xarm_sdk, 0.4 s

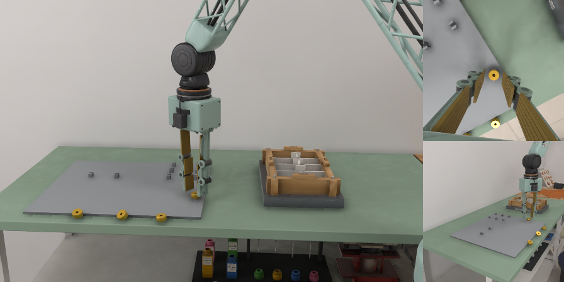R 710 79 50, 0 0 -100, -100 5 0, 42. Base. Camera -93 950 530, 62 -73 -29, -76 -65 0
arm.set_servo_cartesian([710.2, 79.4, 50.5, 179.8, -0.1, -93.1])
arm.set_gripper_position(203)
base.move(0.0, 0.0, 0.0)

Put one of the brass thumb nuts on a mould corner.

arm.set_servo_cartesian([710.2, 79.2, 36.1, 180.0, -0.1, -93.1])
base.move(0.1, 0.1, 0.0)
